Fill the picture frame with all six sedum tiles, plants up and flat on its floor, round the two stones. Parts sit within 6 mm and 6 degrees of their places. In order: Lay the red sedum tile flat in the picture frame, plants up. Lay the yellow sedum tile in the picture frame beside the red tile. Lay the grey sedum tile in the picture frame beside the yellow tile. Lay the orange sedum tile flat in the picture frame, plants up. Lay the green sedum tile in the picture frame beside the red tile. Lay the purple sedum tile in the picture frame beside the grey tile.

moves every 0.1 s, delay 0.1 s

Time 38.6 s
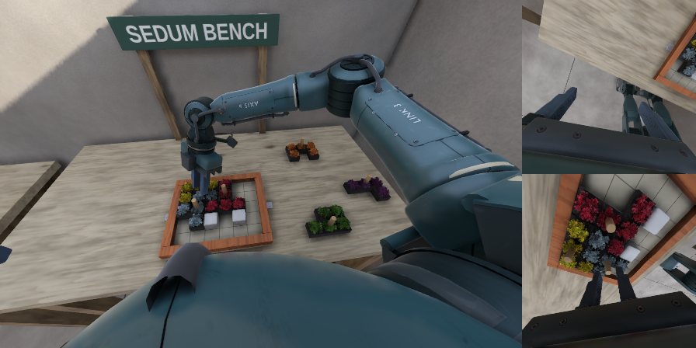C547 R461600330480595476578500438030e545532336 L394570267500600500593500536110e375534197 E480548

R550501541507492495500
R550501541507492495500
R550501541507492495500
R550501542508492495500e525494497
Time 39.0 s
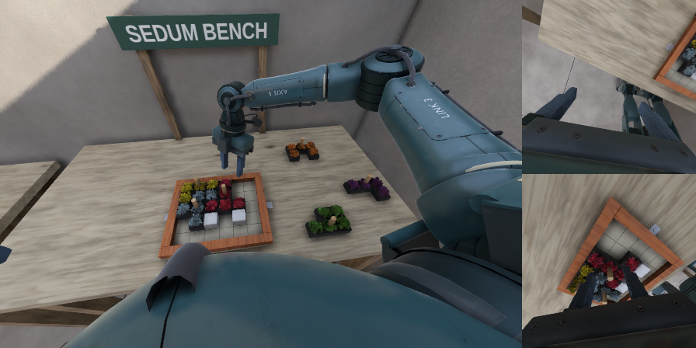C547 R483599348490598484585500448048e559530337 L394570267500600500593500536110e374534197 E480548

R550500542508492495500e524494496
R550500542508492496500e523497496
R550501542508492496500
R549500542508492496500
